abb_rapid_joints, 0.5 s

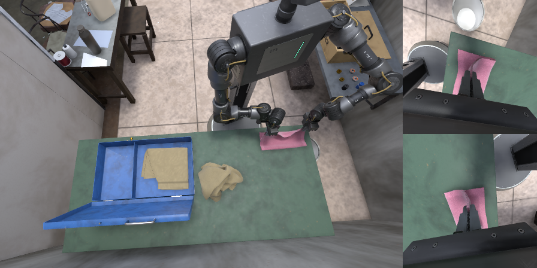R joints 10 5 -68 101 28 -101 -35, 315 -7 98, 11 -3 -99, -96 26 -12, 3. L joints 67 32 -121 110 -49 -37 54, 372 224 98, 12 -3 -99, 96 -26 12, 3. Torso joints 943. Base. Camera 594 -524 1333, -32 9 -94, 35 94 -3
T_ROB_R: MoveAbsJ [10.3,5.4,-68.3,101.0,28.4,-100.6,-34.7], vmax, fine, tool0;
T_ROB_R: g_MoveTo 2.8;
T_ROB_L: MoveAbsJ [67.3,32.4,-121.1,109.5,-48.7,-37.3,54.3], vmax, fine, tool0;
T_ROB_L: g_MoveTo 2.7;
Set_torso [942.6];
Set_base [0.0,0.0,0.0];

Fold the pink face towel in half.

T_ROB_R: MoveAbsJ [17.4,7.4,-69.0,102.9,35.8,-103.8,-41.4], vmax, fine, tool0;
T_ROB_R: g_MoveTo 0.0;
T_ROB_L: MoveAbsJ [73.3,32.1,-119.5,106.2,-48.7,-32.4,52.3], vmax, fine, tool0;
T_ROB_L: g_MoveTo 0.7;
